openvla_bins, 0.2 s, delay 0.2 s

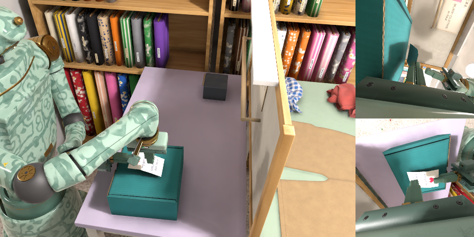R -83 124 962, 2 61 79, -99 -7 8, 0. L -151 134 1047, 99 10 -5, 5 -74 -67, 0. Base. Camera 944, 0 -75 -66

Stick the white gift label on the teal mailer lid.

130 128 131 125 128 128 0 128 130 130 128 128 128 4 128 128 128
